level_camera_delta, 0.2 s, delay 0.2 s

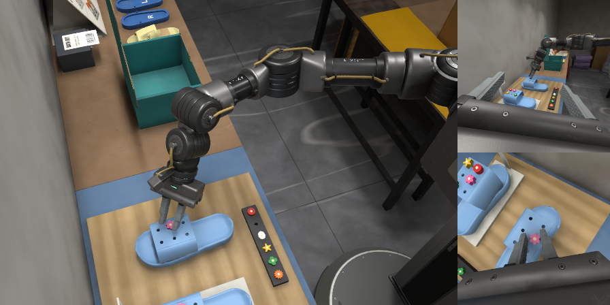R -112 912 461, -22 85 -47, -91 0 43, 25. L 246 678 137, -68 7 73, 71 31 63, 110. Camera 1878, 2 81 59, 100 -3 0

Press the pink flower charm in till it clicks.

R500499499500500500475 L500500500
